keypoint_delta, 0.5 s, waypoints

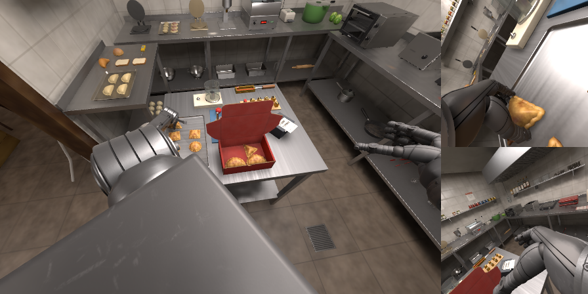R 307 227 177, -41 45 79, 88 -3 47, 81, tips 13 -10 103, 18 89 104, 3 90 105, -11 90 102, -24 88 86. L -288 696 647, -24 97 2, 1 2 -100, 64, tips 12 -3 105, 18 -84 106, 3 -74 105, -10 -75 102, -23 -81 89. Base. Head 50 56. Camera 713, 0 83 56, 100 0 0

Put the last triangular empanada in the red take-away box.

R500500501500500500500500500 L500480498500501518501501486t501492500i500501501m500502499r500500500l499503501 B500500500
